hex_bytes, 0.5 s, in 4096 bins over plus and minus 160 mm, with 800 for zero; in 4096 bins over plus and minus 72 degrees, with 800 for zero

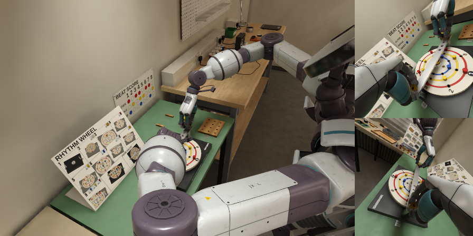R 34 785 1002, 1 100 1, -60 2 -80, 16, tips 20 40 152, 34 77 154, 9 76 154. L -103 787 734, -2 100 -1, 51 0 -86, 17, tips 22 -40 153, 34 -75 154, 8 -78 154. Base. Camera 923, -2 60 80, 100 4 0

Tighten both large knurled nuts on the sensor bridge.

8117F3806801800AC8FE38008057FA7FD7FF7FE8018008027F47FD7FC8027FDAC2FBE8017F2801800800800800800800800800800
